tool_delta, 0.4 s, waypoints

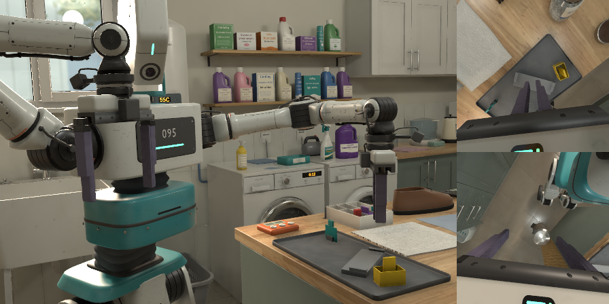R -199 147 790, 0 100 0, 59 0 81, 128. L 358 291 1055, 0 100 0, -16 0 -99, 17. Base. Camera 1279, 0 11 99, 100 4 0

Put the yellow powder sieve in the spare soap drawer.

R500500500500500500500 L495609518500501467500 B500500500
